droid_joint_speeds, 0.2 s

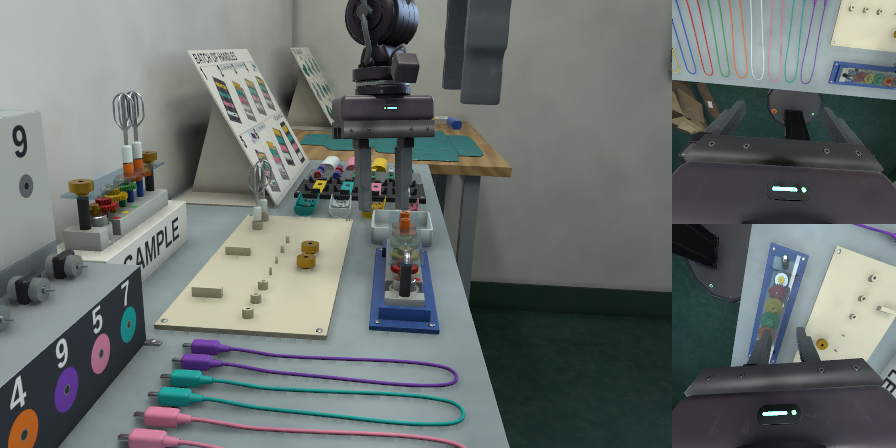R joints 95 45 -116 110 -62 2 42, 416 -157 905, -6 14 -99, 93 36 0, 35. L joints 154 18 -147 132 -33 29 -172, 366 130 1064, 0 0 -100, 0 -100 0, 110. Torso joints 786. Base. Camera 416 529 1082, 8 -95 -29, -100 -9 2

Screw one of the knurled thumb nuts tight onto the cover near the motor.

[0.17, -0.32, -0.19, -0.43, -0.04, 0.29, -1.43, 0.69, 0.01, 0.00, 0.01, 0.01, 0.00, 0.00, 0.01, 0.00, 0.000, 0.000, 0.000, 0.00]
